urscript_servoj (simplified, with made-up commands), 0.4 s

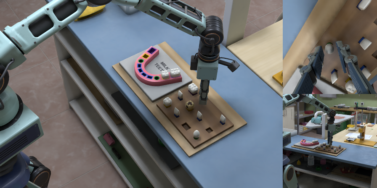R joints 4 72 -41 65 47 59 3, 608 -256 60, 0 1 -100, -78 -63 -1, 30. Torso joints 396. Base. Camera -233 -851 1239, 45 48 -76, 71 -70 -2
servoj([0.0630, 1.2509, -0.7193, 1.1318, 0.8263, 1.0361, 0.0542])
rq_move(199)
set_torso([0.396])
set_base([0.000, 0.000, 0.0000])

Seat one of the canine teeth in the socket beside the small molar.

servoj([0.0654, 1.2597, -0.7139, 1.1302, 0.8292, 1.0258, 0.0526])
